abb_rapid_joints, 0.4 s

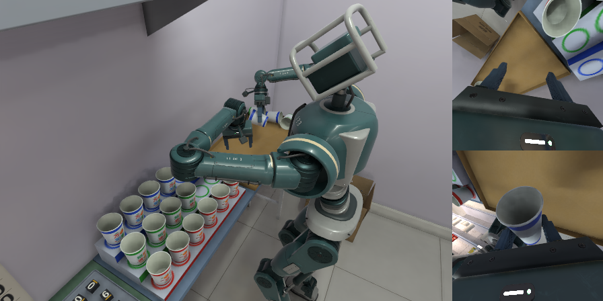R joints 98 68 -105 100 -58 84 12, 393 -286 1003, -26 42 -87, 20 -86 -48, 52. L joints 95 33 -87 122 -86 76 -148, 353 19 1055, 6 -29 -95, 85 51 -11, 82. Torso joints 434. Base. Camera -64 815 1703, 41 -69 -60, -86 -51 -1
T_ROB_R: MoveAbsJ [98.3,68.2,-105.2,99.6,-58.1,83.7,11.6], vmax, fine, tool0;
T_ROB_R: g_MoveTo 51.9;
T_ROB_L: MoveAbsJ [95.5,32.7,-86.8,122.4,-86.3,75.5,-147.7], vmax, fine, tool0;
T_ROB_L: g_MoveTo 81.9;
Set_torso [434.3];
Set_base [0.0,0.0,0.0];

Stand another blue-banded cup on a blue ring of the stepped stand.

T_ROB_R: MoveAbsJ [95.8,63.1,-100.8,100.9,-52.3,83.9,-20.0], vmax, fine, tool0;
T_ROB_R: g_MoveTo 50.5;
T_ROB_L: MoveAbsJ [95.2,29.3,-82.6,120.0,-87.3,70.1,-144.8], vmax, fine, tool0;
Set_torso [433.2];
